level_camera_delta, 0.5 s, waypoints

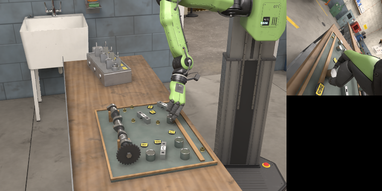R 106 665 1198, -36 93 -2, 5 0 -100, 15, tips 15 26 124, 15 68 125, 7 44 64, -10 43 56. Base. Camera 1562, -1 43 90, 100 1 0

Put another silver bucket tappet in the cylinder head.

R500464500500500500485t501516496i502484496m500501499r500501499
